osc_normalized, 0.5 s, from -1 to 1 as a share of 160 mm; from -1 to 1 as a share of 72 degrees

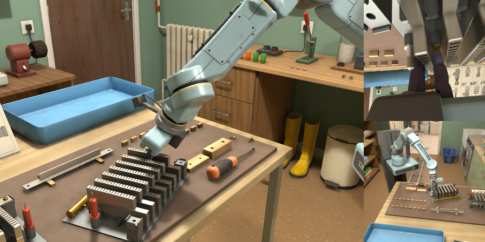R 718 65 78, 45 -15 -88, 32 95 0, 11. Base. Camera 616 791 476, 4 -92 -40, -100 -5 1

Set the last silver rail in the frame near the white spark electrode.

[-0.001, -0.002, -0.021, 0.000, 0.000, 0.000, 0.42, 0.000, 0.000, 0.000]
